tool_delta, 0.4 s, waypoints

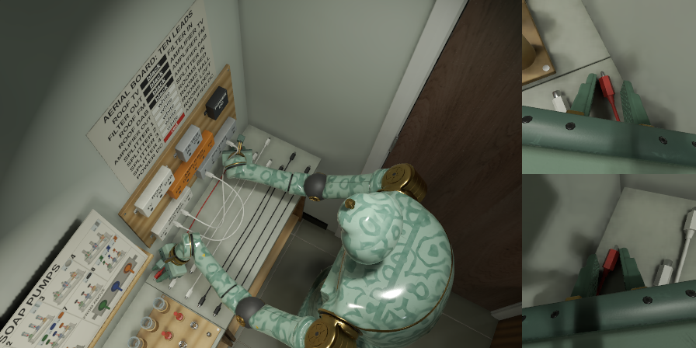R -116 1578 827, -2 70 71, 100 -1 4, 29. L -385 1578 345, -65 70 -29, -42 -1 91, 34. Base. Camera 1593, -2 91 42, 100 2 0

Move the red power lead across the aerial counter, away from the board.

R498500501500500500471 L498499502500500500466 B500500500
